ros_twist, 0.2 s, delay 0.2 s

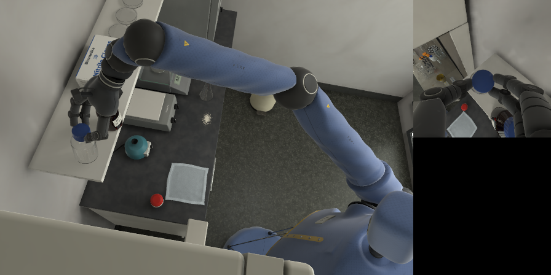R 785 476 1575, 3 61 -79, 100 -3 1, 34, tips 0 -29 176, 15 31 178, -15 24 176. Camera 339 452 2285, 30 -31 -90, -59 -81 8

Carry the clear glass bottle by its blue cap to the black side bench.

twist: {linear: {x: 0.000, y: 0.000, z: 0.000}, angular: {x: 0.00, y: 0.00, z: 0.00}}
gripper: {position: 0.019}
thumb: {thumb_x: 0.000, thumb_y: 0.000, thumb_z: 0.000}
index: {index_x: 0.000, index_y: 0.000, index_z: 0.000}
middle: {middle_x: 0.000, middle_y: 0.000, middle_z: 0.000}
